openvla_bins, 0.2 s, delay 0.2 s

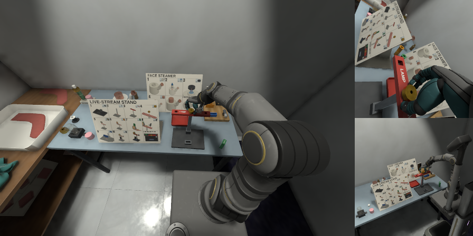R 78 -44 663, -1 63 78, -63 -60 48, 38, tips 12 14 104, 20 64 105, 5 65 105. Base. Head 2 52. Camera 1543, 0 -62 -78

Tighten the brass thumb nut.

128 128 128 130 75 62 122 128 128 128 128 128 128 128 128 128 128 128 128 128 128
